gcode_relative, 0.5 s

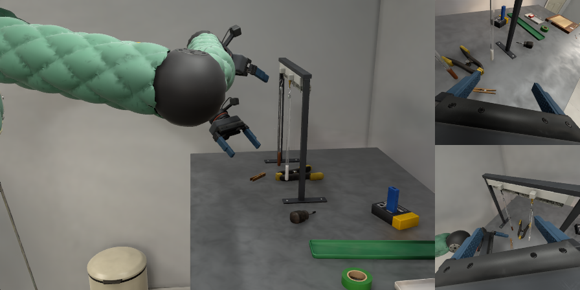R 847 -13 363, 77 43 -46, 49 -87 1, 110. L 865 57 116, 33 -75 -57, -92 -40 0, 110. Base. Camera 324 -1224 583, 32 90 -31, 94 -34 -2

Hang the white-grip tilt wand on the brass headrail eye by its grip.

M2
